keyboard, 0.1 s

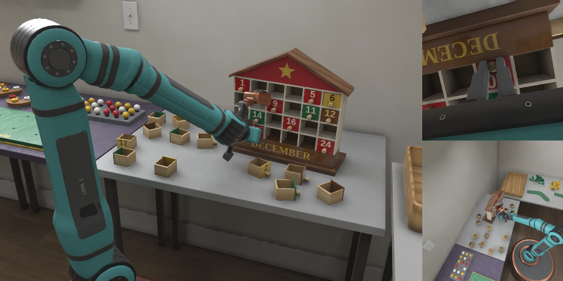R 147 588 1284, 43 46 78, -88 0 48, 13. Base. Camera 671, 0 43 90, 100 -1 0

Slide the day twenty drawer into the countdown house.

> x4
